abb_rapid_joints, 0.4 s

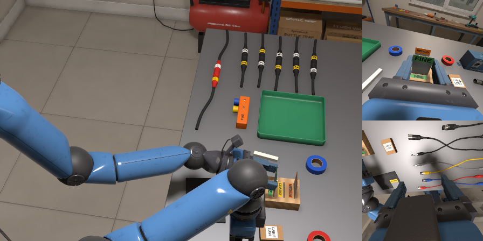R joints -29 54 57 0 -111 29, 626 89 1079, 0 0 -100, 0 -100 0, 94. L joints 20 18 67 66 -25 110, 727 359 951, 97 -6 -25, -6 -100 0, 50. Torso joints 744. Camera 552 -469 2062, -6 67 -74, 100 8 -1
T_ROB_R: MoveAbsJ [-29.2,53.9,57.0,0.0,-110.8,29.2], vmax, fine, tool0;
T_ROB_R: g_MoveTo 94.0;
T_ROB_L: MoveAbsJ [19.9,17.8,67.0,65.8,-24.7,110.3], vmax, fine, tool0;
T_ROB_L: g_MoveTo 50.1;
Set_torso [744.3];

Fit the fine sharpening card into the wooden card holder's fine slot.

T_ROB_L: MoveAbsJ [19.9,18.2,64.7,69.6,-24.1,106.1], vmax, fine, tool0;
T_ROB_L: g_MoveTo 44.3;
